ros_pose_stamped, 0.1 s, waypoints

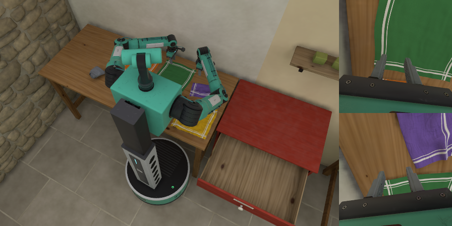R 666 -42 891, -1 -1 -100, -100 -6 1, 46. L 664 215 887, 1 -1 -100, -100 -5 0, 38. Base. Camera -536 -533 2385, 43 29 -85, 51 -86 -4
right_pose: {position: {x: 0.6656, y: -0.0422, z: 0.8906}, orientation: {x: 0.727, y: -0.686, z: -0.001, w: 0.007}}
right_gripper: {position: 0.0460}
left_pose: {position: {x: 0.6637, y: 0.2152, z: 0.8866}, orientation: {x: 0.726, y: -0.688, z: 0.005, w: 0.001}}
left_gripper: {position: 0.0384}
base: {forward: 0.0000, left: 0.0000, turn_left: 0.000}

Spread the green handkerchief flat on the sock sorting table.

right_pose: {position: {x: 0.6817, y: -0.0034, z: 0.8785}, orientation: {x: 0.727, y: -0.686, z: -0.001, w: 0.003}}
right_gripper: {position: 0.0430}
left_pose: {position: {x: 0.6762, y: 0.2477, z: 0.8762}, orientation: {x: 0.725, y: -0.689, z: 0.002, w: 0.000}}
base: {forward: 0.0002, left: 0.0002, turn_left: 0.000}
